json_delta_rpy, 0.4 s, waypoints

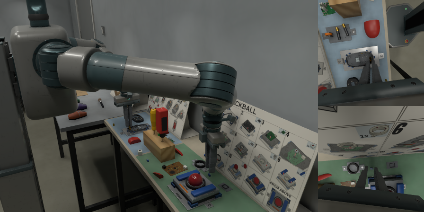R 561 -311 38, 0 0 -100, -23 -97 0, 23. L 424 232 38, 0 0 -100, -100 -1 0, 7. Base. Camera -13 -1050 656, 41 84 -36, 89 -45 -3

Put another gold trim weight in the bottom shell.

{"right": {"position": {"x": 0.2, "y": -0.2, "z": -0.3}}, "left": {"position": {"x": -0.5, "y": 1.8, "z": -2.5}, "rotation": {"roll": 0.0, "pitch": 0.0, "yaw": -0.4}, "grip": 0.04}, "base": {"forward": 0.0, "left": -0.1, "turn_left": 0.0}}
